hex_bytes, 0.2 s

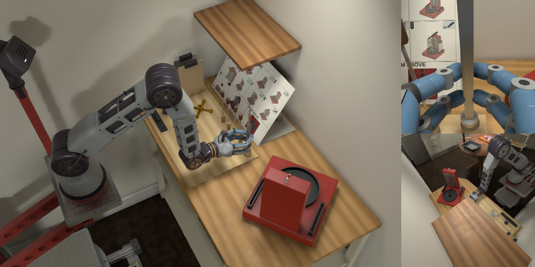R 123 1304 1061, 87 18 46, 47 1 -88, 5, tips 18 -11 145, 18 10 146, -18 11 146, -18 -10 146. Base. Camera 1421, -4 77 64, 100 5 0

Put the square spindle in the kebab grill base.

95A8017BD800800800FFF800800800800800800800800800800800800800800800
